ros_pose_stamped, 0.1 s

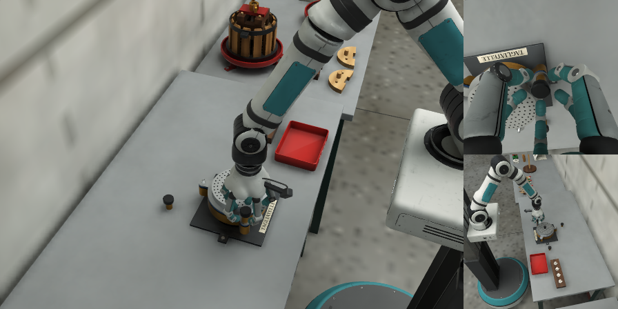R 474 173 112, 0 0 -100, 87 50 0, 45, tips 0 -31 146, 29 -10 147, 18 25 146, -18 25 146, -29 -10 146. Base. Camera 230 870 1010, 27 -67 -69, -92 -39 2
pose: {position: {x: 0.4742, y: 0.1733, z: 0.1122}, orientation: {x: 0.502, y: 0.865, z: 0.001, w: 0.000}}
gripper: {position: 0.0454}
thumb: {thumb_x: 0.0000, thumb_y: -0.0306, thumb_z: 0.1463}
index: {index_x: 0.0292, index_y: -0.0098, index_z: 0.1465}
middle: {middle_x: 0.0182, middle_y: 0.0247, middle_z: 0.1462}
ring: {ring_x: -0.0181, ring_y: 0.0249, ring_z: 0.1460}
little: {little_x: -0.0294, little_y: -0.0099, little_z: 0.1463}
base: {forward: 0.0000, left: 0.0000, turn_left: 0.000}

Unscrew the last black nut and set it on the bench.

pose: {position: {x: 0.4745, y: 0.1731, z: 0.1125}, orientation: {x: 0.687, y: 0.727, z: -0.001, w: 0.000}}
gripper: {position: 0.0459}
thumb: {thumb_x: 0.0000, thumb_y: -0.0310, thumb_z: 0.1460}
index: {index_x: 0.0297, index_y: -0.0097, index_z: 0.1460}
middle: {middle_x: 0.0187, middle_y: 0.0252, middle_z: 0.1459}
ring: {ring_x: -0.0181, ring_y: 0.0250, ring_z: 0.1458}
little: {little_x: -0.0301, little_y: -0.0102, little_z: 0.1459}
